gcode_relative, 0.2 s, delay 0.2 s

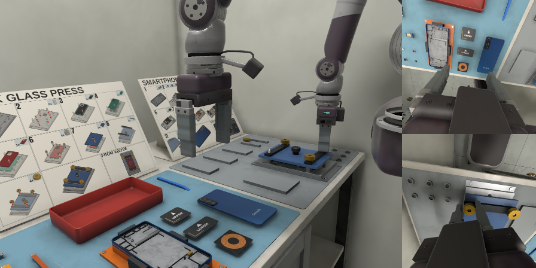R 317 -159 60, 1 0 -100, -34 94 0, 30. L 369 307 175, 1 0 -100, 2 -100 0, 88. Base. Camera 38 686 322, 65 -72 -25, -75 -66 -4

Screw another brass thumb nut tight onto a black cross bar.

T1 G91 G1 X0.9 Y-0.5 Z-0.7 A0.4 B0.1 C1.8 S36.1
